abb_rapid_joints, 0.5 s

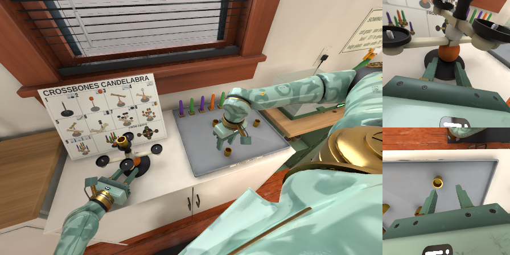R joints 90 84 -102 133 -132 88 31, 337 -353 88, 1 1 -100, 11 99 1, 46. L joints 18 20 -38 98 64 -29 149, 499 -1 27, 57 -76 -30, -80 -60 0, 41. Torso joints 278. Base. Head -37 48. Camera 152 -47 552, 54 -40 -74, -60 -80 0
T_ROB_R: MoveAbsJ [89.5,84.3,-101.7,132.5,-132.1,87.9,31.4], vmax, fine, tool0;
T_ROB_R: g_MoveTo 46.4;
T_ROB_L: MoveAbsJ [18.3,19.6,-37.7,98.3,63.7,-28.7,149.5], vmax, fine, tool0;
T_ROB_L: g_MoveTo 40.9;
Set_torso [277.7];
Set_base [0.0,0.0,0.0];
Set_head [-36.6,47.7];

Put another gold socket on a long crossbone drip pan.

T_ROB_R: MoveAbsJ [88.1,88.3,-102.6,131.8,-132.1,85.5,20.4], vmax, fine, tool0;
T_ROB_L: MoveAbsJ [18.3,19.1,-37.8,97.3,63.0,-29.7,150.1], vmax, fine, tool0;
T_ROB_L: g_MoveTo 40.3;
Set_base [-0.1,0.0,0.0];
Set_head [-36.5,47.8];
